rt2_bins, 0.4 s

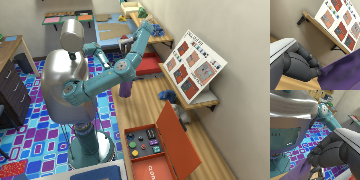R 387 -19 460, -20 -16 -97, -64 77 1, 0, tips 16 47 124, 22 54 127, 4 45 123. L 414 50 223, 14 -99 -9, -99 -14 0, 0, tips 12 -43 123, 21 -48 125, 2 -48 126. Base. Camera 234 -949 1012, 17 73 -66, 97 -23 0

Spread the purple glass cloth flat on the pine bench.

0 128 128 128 128 128 128 255 128 128 128 128 128 128 128 128 128 128 128 128 128 128 128 255 128 128 128 128 128 128 128 128 128 128 128 128
